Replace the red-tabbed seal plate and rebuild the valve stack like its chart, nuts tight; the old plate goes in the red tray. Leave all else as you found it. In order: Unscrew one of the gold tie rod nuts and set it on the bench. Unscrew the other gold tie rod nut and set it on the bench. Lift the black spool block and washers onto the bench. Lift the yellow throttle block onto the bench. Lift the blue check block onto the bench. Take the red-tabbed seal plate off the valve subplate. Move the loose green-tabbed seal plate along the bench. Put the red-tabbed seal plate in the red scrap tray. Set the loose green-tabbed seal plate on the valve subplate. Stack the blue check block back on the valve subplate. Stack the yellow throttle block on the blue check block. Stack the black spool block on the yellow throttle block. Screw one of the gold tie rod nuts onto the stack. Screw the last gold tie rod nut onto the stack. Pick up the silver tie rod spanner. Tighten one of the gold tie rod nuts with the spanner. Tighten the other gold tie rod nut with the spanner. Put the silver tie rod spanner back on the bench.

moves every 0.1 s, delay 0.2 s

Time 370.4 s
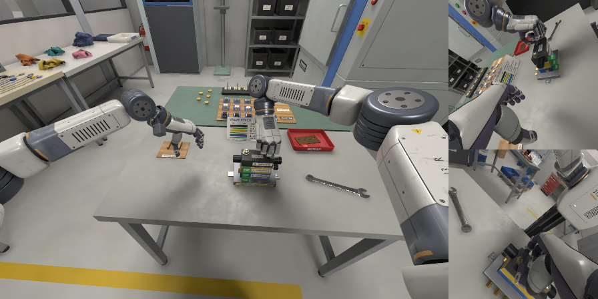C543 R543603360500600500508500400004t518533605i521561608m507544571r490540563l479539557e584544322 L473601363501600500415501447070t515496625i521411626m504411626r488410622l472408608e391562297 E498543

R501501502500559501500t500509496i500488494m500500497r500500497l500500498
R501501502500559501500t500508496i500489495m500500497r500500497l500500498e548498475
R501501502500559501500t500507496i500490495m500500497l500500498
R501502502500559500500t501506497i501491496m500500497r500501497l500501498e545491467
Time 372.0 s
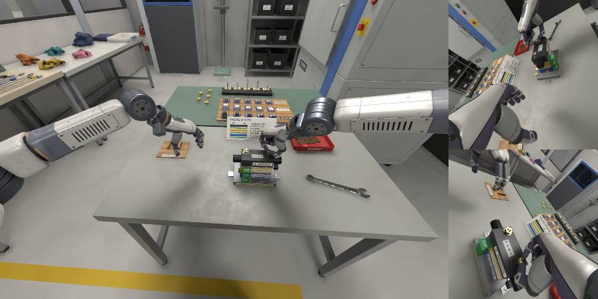C543 R544603361500600500449500586005t518533606i518560608m507545562r490542556l478542551e620524295 L473601363500600500415501447070t515496625i521411626m504411626r488410622l472408608e391562297 E498543

R500502500500549500500
R500501500500556500500
R499501500499558499500
R499501500499558499500e453497532
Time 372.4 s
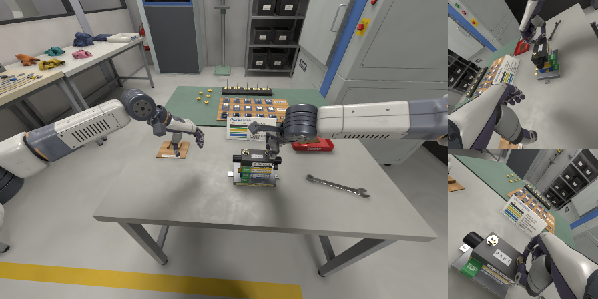C543 R544603360499600501521500598005t518532606i518560608m507545562r490542556l478542551e614532304 L473601363500600500415501447070t515496625i521411626m504411626r488410622l472408608e391562297 E498543

R499501500500559499500e450496529
R499501500500559499500
R499502500499559500500e456500520
R499502500498555500500m500500501e458491513
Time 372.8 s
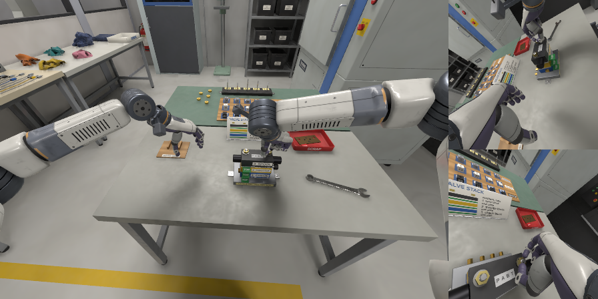C543 R544603360500600501587499550005t517532606i518560608m507545562r490542556l478542551e595531316 L473601363500600500415501447070t515496625i521411626m504411626r488410622l472408608e392562297 E498543

R499501500499549500500e464491509
R499501500499536500500t501502499i500497499e477495505
R500501498499518500500t500501500i500499500m500500499
R499501497t500498500i500501500m500500499
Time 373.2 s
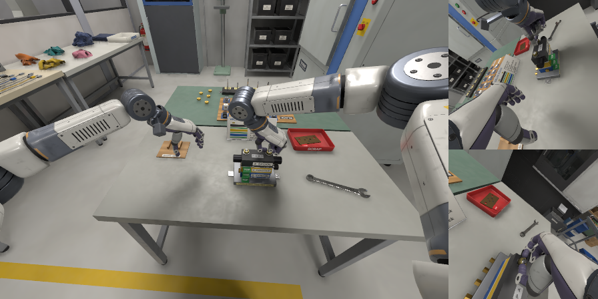C543 R544603360500600501599500484006t517532607i519561609m507545563r490542556l478542551e581528319 L473601363500600500415500447070t515496625i521411626m504411626r488410622l472408608e392562297 E498543

R499501497498499500500t499496501i500504500
R499501498499492500500t499493500i499508499m500499502r500499502l500499501
R500501500499480500500t500496500i499506499m500499506r500499504l501498503
R501500500500467500500m500500507l501498506e514489492
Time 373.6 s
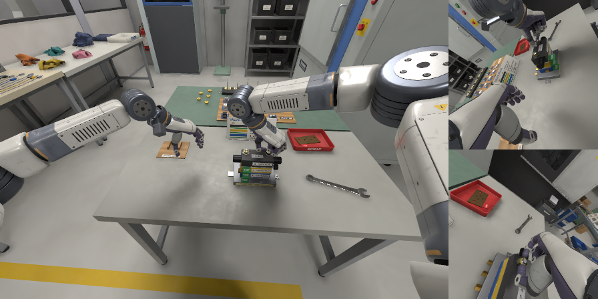C543 R544603360501600500598499481010t517529607i518563609m507545562r490542556l478542551e580528320 L473601363500600500415501447070t515496625i521411626m504411626r488410622l472408608e391562297 E498543

R501499500500456500500m500500506r500499506
R501499500500450500500i500499500m500500506
R501500500499448500500r500499505l500500502e534491483
R501500501499447500500r500500502l500500502
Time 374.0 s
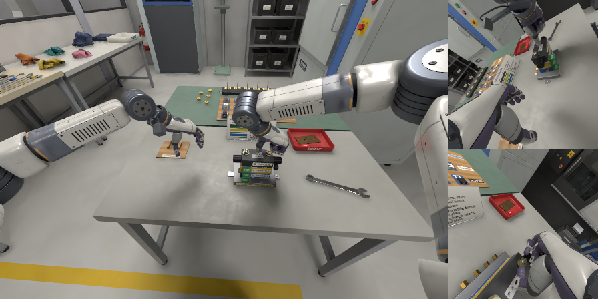C543 R544603360501600500594499533015t517526607i518568608m507544570r490541562l479540557e586525317 L473601363501600500415501447070t515496625i521411626m504411626r488410622l472408608e391562297 E498543

R500500501500447500500m500500501r500500502e542498477
R500500500500447501500
R500500500499447501500e548518473
R501500501500450500500t500505499i500495500
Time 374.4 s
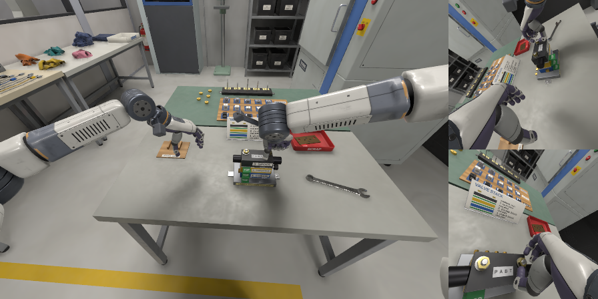C543 R544603360501600500535500594014t517526607i518567608m507544574r490540566l478540559e606523306 L473601363501600500415501447070t515496625i521411626m504411626r488410622l472408608e391562297 E498543

R501500502501456501500
R500500502500468501500i500495500
R500500501500484501500i501496500
Rt500498500i500499500
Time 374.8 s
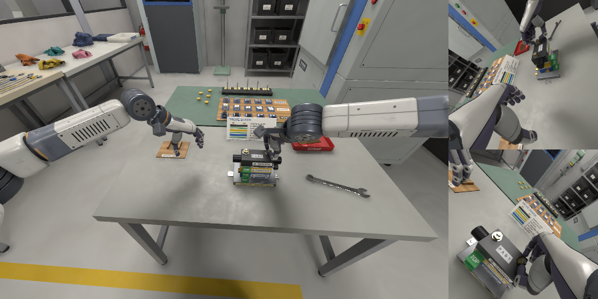C543 R544603361501600500473500596008t517530606i518563608m507544574r490540566l478540559e620530297 L473601363500600500415501447070t515496625i521411626m504411626r488410622l472408608e391562297 E498543

Rt501506497i501493496m500500499r500500499l501500499
Rt502513494i503487492m500500497r500500497l501500497
Rt502515493i503486492
R500500501500502500500t502516492i503485492m500500497r500500497
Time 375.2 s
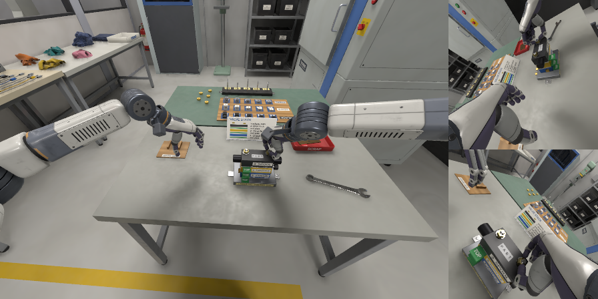C543 R544603361500600500469500595007t517531606i519560607m507544572r490540565l479540558e621530297 L473601363500600500415501447070t515496625i521411626m504411626r488410622l472408608e391562297 E498543

R499501500500513500500t501516492i501484491m500500497r500500497l500500498
R500501500500526499500m500500497l500500498e486494512
R500502500499538500500t502514492i503487493m500500497r500500497l500501498
R500502500500545500500t502512493i502489494m500500497r500501497l501501498e468490524
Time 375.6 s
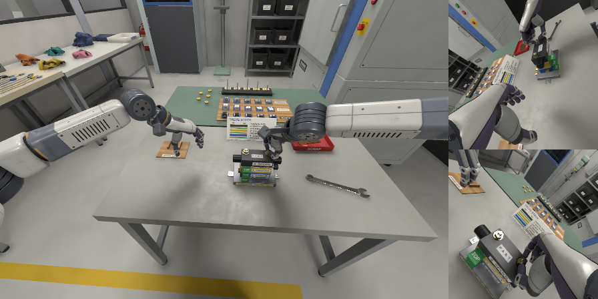C543 R544603361500600500488500599005t516531607i518560607m507544569r490540561l479540555e618529299 L473601363500600500415501447070t515496625i521411626m504411626r488410622l472408608e391562297 E498543

R499502499500549500500t504510494i502491495m500500497l501501498
R499502499500550499500t504509495i500491496m500500497r500501497l500501498e458493527
R499501500500550499500t505507496i502492496
R498501501500549499500m500501498r500501498l500501499e459501523
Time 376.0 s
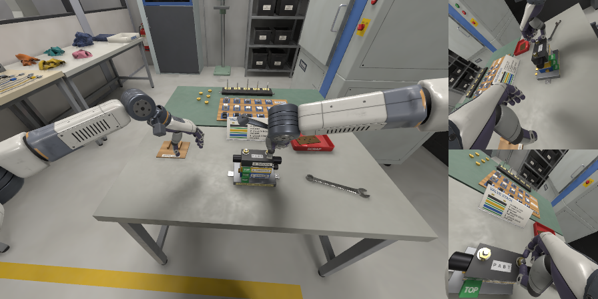C543 R545603360500600500552500585005t514532606i518560608m507544565r490541558l479541552e604526309 L473601363500600500415501447070t515496625i521411626m504411626r488410622l472408608e391562297 E498543

R497502502500544500500t506506496i502493496r500501499
R497501503500537500500i501494497l500500499
R497501504500524500500t508504498i500495498r499501499
hold
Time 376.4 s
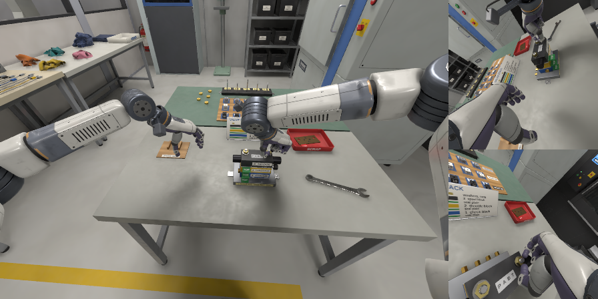C543 R545603359500600500592500539004t512533606i519559607m507545563r490542556l478542551e591528316 L473601363500600501415501447070t515496625i521411626m504411626r488410622l472408608e391562298 E498543

Rt506502498
R497501505500501500500r500501500
Rt506501499i501496499
Rt506499500i500499499m500500502r500500502l500499501
Rt505495501i499504500m500499507r500499504l501499503
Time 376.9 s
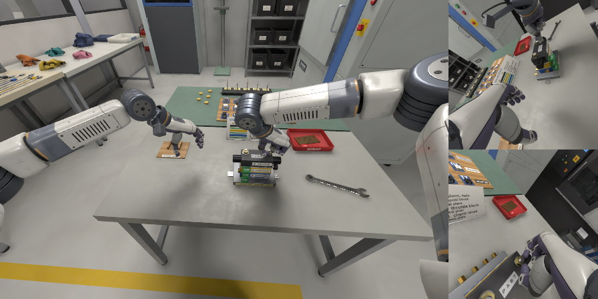C543 R544603359500600500595500530003t511534606i518559607m507545563r490543556l478542551e590528317 L473601363500600501415501447070t515496625i521411626m504411626r488410622l472408608e391562298 E498543

Rt505492500i499509500r500497507l501498507
Rt504492501i499509501m499500506r500498507l501499505
R500500500t501495500i499506500m499500506r500499505
Rt501498500l500500502
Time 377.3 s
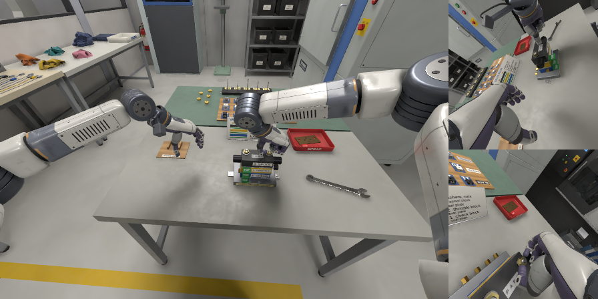C543 R544603360500600500595500530014t516527606i517567608m507544570r490540563l479539556e589528317 L473601363501600500415501447070t515496625i521411626m504411626r488410622l472408608e392562297 E498543

Rr500500502
Rl500500502
R500497500
R500493500e499493498
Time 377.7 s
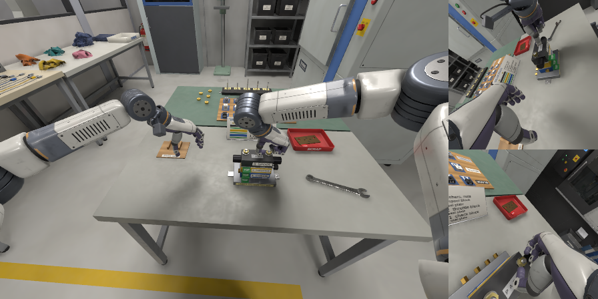C543 R544603360500600500595500530017t517525606i517569607m506544574r490540566l478539558e589529317 L473601363500600500415501447070t515496625i521411626m504411626r488410622l472408608e391562297 E498543

R501488500
R502485500500499500500l501499501
R507484500500496500500
R512484500500493500500
